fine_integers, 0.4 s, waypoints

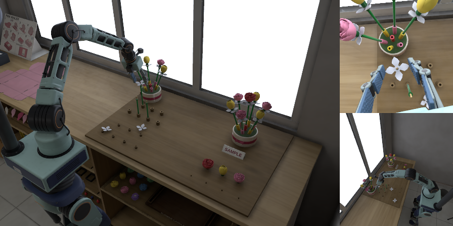R 698 94 206, 37 6 -93, 21 -98 2, 62. Base. Camera -507 -971 1152, 65 47 -60, 56 -83 -3
69826,9389,20611,-30488,-3297,-6014,6236,0,0,0

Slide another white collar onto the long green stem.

70027,9346,20331,-30484,-3297,-6035,5972,-23,-21,0
